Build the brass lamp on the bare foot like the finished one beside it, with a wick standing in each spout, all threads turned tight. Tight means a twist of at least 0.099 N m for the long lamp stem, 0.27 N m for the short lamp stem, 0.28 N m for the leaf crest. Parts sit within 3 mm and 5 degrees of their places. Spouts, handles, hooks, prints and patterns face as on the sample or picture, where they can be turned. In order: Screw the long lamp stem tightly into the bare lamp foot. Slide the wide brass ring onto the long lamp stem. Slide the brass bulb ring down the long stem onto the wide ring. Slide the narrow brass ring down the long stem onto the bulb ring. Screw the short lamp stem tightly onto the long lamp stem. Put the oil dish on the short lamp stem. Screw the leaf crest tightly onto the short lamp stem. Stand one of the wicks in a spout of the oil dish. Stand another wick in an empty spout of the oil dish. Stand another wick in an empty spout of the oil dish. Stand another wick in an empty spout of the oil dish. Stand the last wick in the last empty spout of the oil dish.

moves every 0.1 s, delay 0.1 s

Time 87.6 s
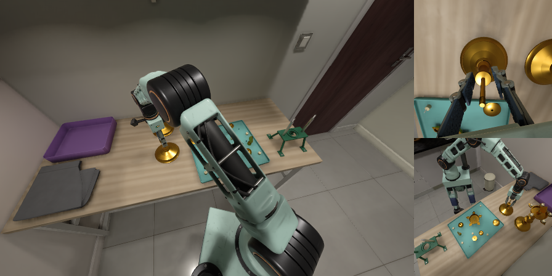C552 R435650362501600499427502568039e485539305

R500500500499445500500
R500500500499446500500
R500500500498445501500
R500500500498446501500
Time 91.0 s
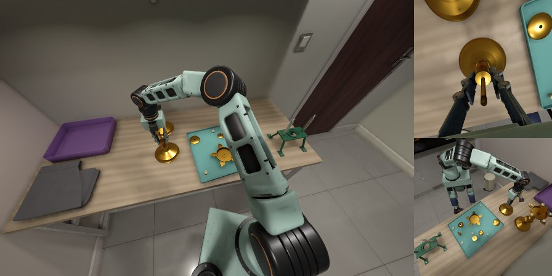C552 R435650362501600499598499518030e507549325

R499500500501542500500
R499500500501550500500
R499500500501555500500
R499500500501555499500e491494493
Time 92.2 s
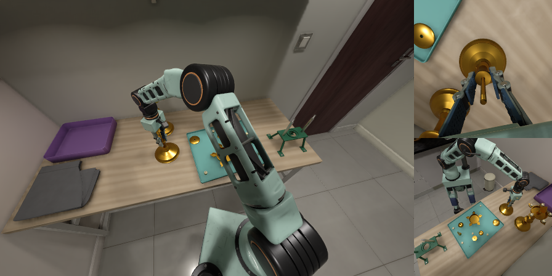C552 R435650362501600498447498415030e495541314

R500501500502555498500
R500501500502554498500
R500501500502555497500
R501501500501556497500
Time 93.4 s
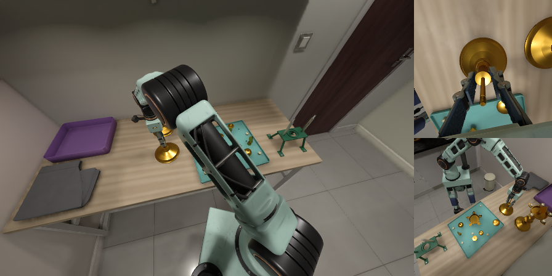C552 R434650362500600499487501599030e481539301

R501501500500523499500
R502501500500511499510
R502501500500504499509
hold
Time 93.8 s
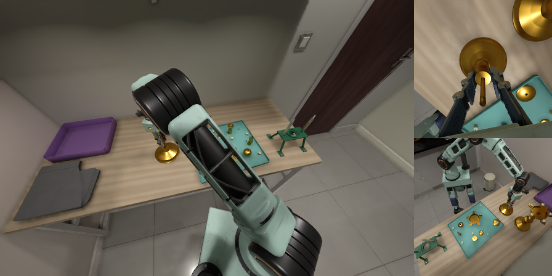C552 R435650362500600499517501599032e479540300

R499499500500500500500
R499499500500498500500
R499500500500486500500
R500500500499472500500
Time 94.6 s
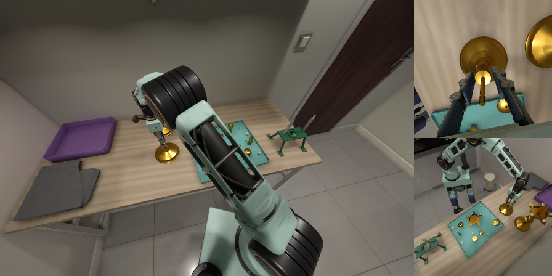C552 R435651362501600499451501587039e484539304

R500500500499445500500
R499500500499444501500e514501512
R500500500499444501500
R500500500499446500500
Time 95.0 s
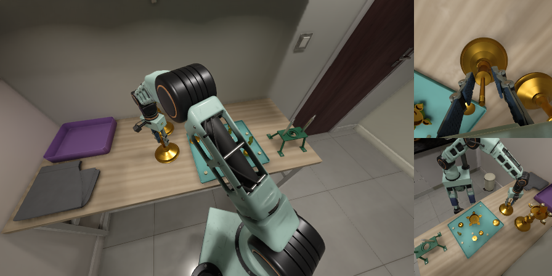C552 R435650362501600499403501522039e489539309

R499500499499446500500
R500500500499446501500
R501500500499444501500
R500500500499446500500
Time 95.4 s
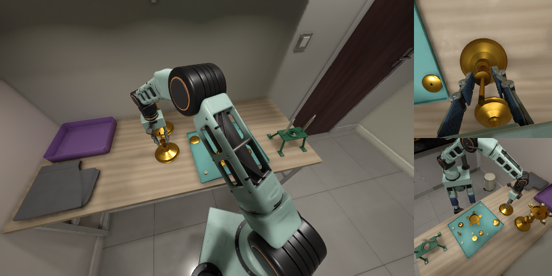C552 R435650362501600499417500445039e494540313

R499500500499445500500
R499500500499445501500
R500500500499445501500
R500500500499444500500
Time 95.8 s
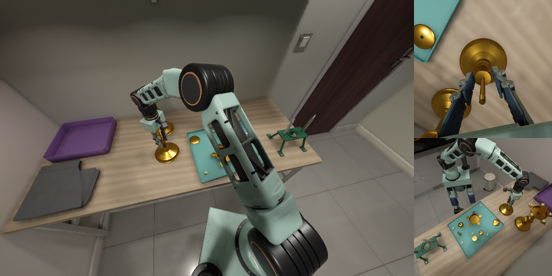C552 R435650362501600499484499401039e498542317

R500500500499445500500
R500500500499446501500
R500500500499445501500
R500500500500445500500
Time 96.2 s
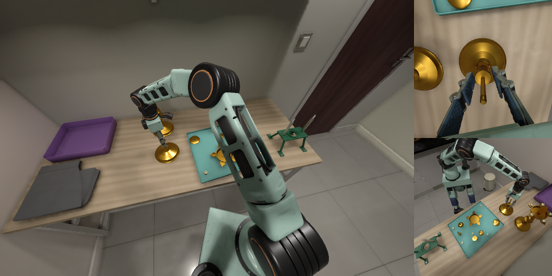C552 R435650362501600499562499422039e503545321

R499500500500446500500
R500500500499447500500e511510510
R500500501499454501500
R500500500499465501500
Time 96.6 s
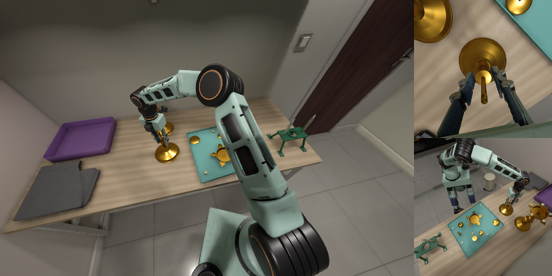C552 R435650362501600499599499490039e507548325

R500500500500478500500
R499500500500489500500
R499500500500496500500
R500500500
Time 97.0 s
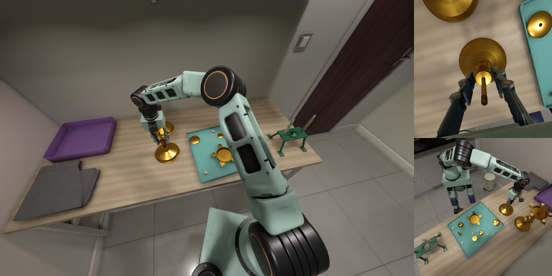C552 R435650362501600499598499519039e507549325

R500500500500500500500
R500500500500500500461
hold
hold
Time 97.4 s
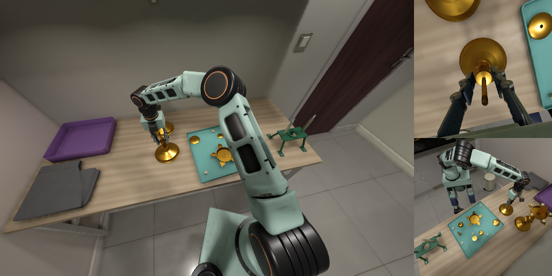C552 R435650362501600500598499519031e507549325

hold
hold
hold
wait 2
R499500499500513500500
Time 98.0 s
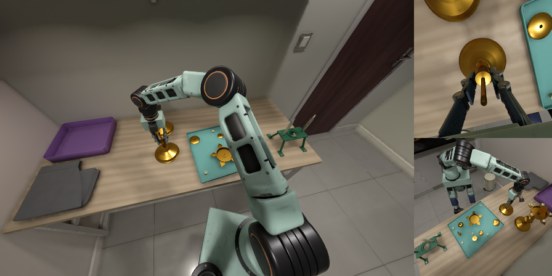C552 R435650362501600499598499519030e507549325

R499500499500528500500
R499500499501541500500
R499500499501550500500
R500501499501555500500
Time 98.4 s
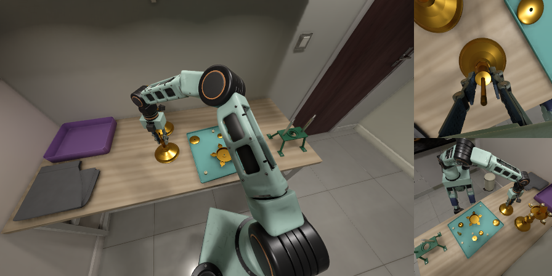C552 R435650362501600499596499473030e505547323

R500501500501555500500
R500501500501555500500
R500501500501556500500
R500501500501555499500
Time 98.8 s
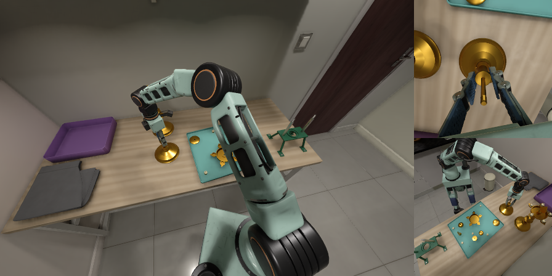C552 R435650362501600499545499411030e501543319

R500501500502554499500
R500501500502554499500e491495491
R500501500502556499500
R500501500502555499500
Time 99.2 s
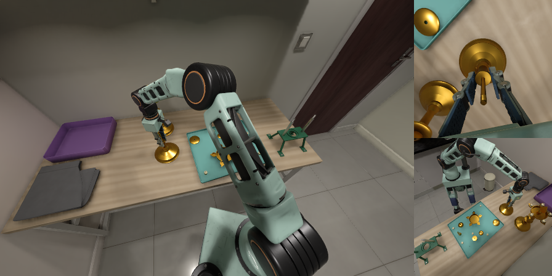C552 R435650362500600498465498406030e497541315

R500501500502554498500
R500501500502555498500
R501501501502555498500
R501501501502554497500
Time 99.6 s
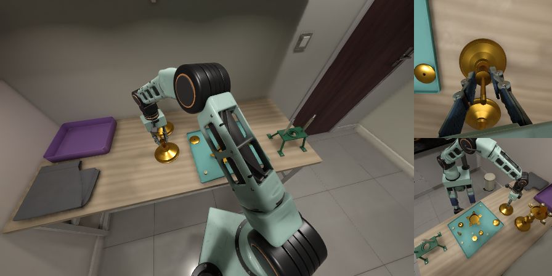C552 R434650362499600498408499462030e492539311

R501501501501554497500
R501501501501555497500
R501501501501555497500
R501501500500555498500
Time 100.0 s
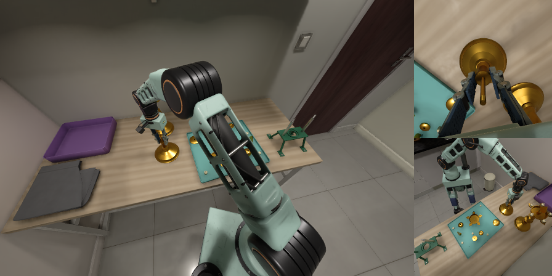C552 R434650362499600499409500541030e487538306

R502501500500555498500
R502501500500555498500
R502501500500553498500
R501501500500546499500
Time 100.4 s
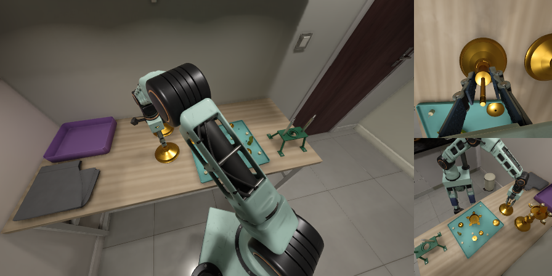C552 R434650362500600499468500595030e482539302

R501501500500536499500
R501501500500522499500
R501501500500512499510
R501501500500505499509
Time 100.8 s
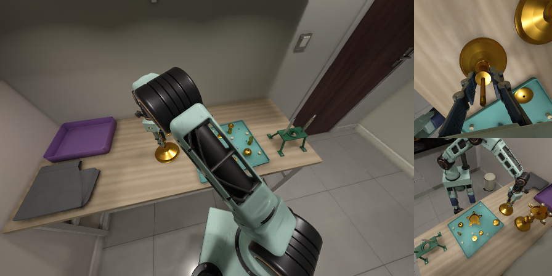C552 R434650362500600499513501599030e480540300

hold
hold
R499500499500497500500
R500500499500486500500
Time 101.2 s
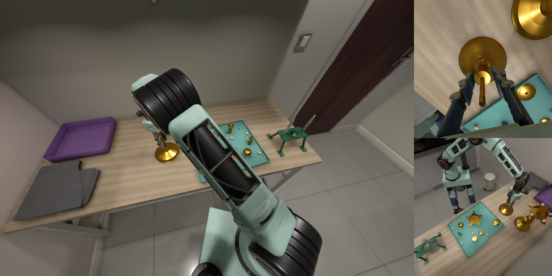C552 R435650362501600499515501599039e480540300

R500500500500473500500
R500500500499459500500
R500500500499450500500
R500500501499447501500
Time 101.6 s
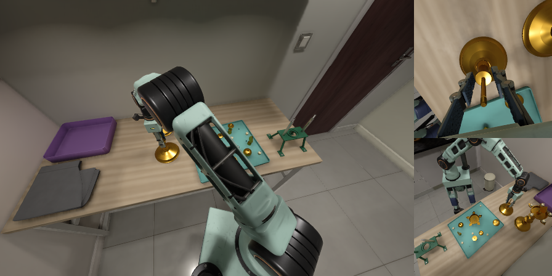C552 R435650362501600499469501595039e483539302

R500500500499444501500
R500500500499444500500
R499499500499446500500
R499500500499446500500
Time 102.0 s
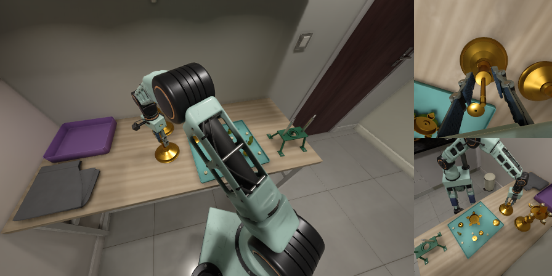C552 R435650362501600500409501542039e488539307

R500500500499445500500
R500500500499445500500
R500500500499446500500
R500500500499445500500
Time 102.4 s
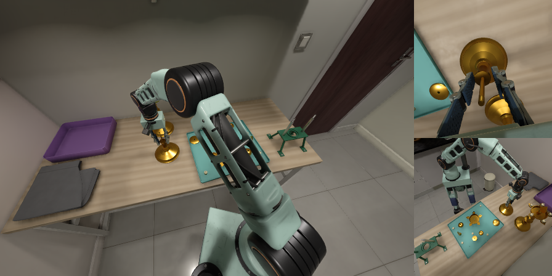C552 R435650362501600500408501462039e492540311

R500500500498445500500
R500500500498446500500
R499500500499446501500e514505512
R500500500499445501500
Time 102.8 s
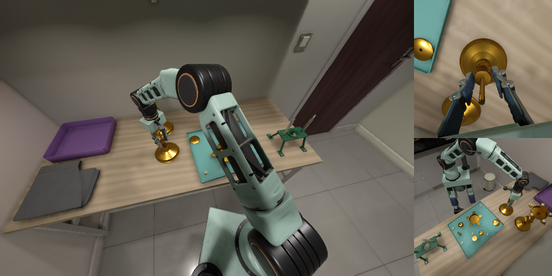C552 R435650362502600499465500406039e497542316

R500500500499445500500
R499500500500445500500
R499500500499446501500
R500500500499445500500
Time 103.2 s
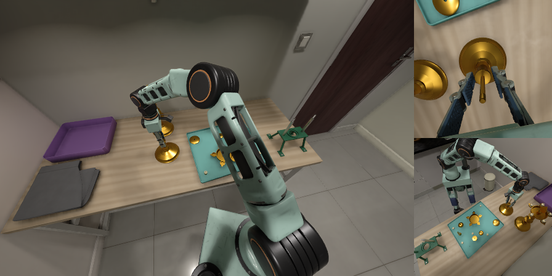C552 R435650362501600500545499411039e502544320

R501500501499445500500
R500500499499444500500
R500500500499446501500
R499500500500454501500
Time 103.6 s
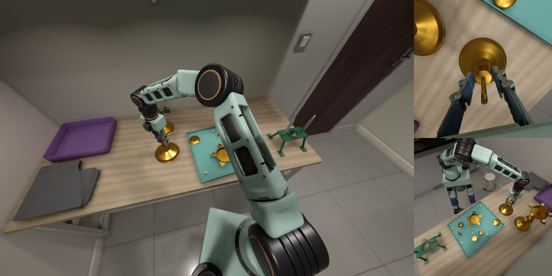C552 R435650362501600499596499473039e506547324

R500501500500465500500
R500500500500478500500
R500500500500489500500
R500500500500495500500
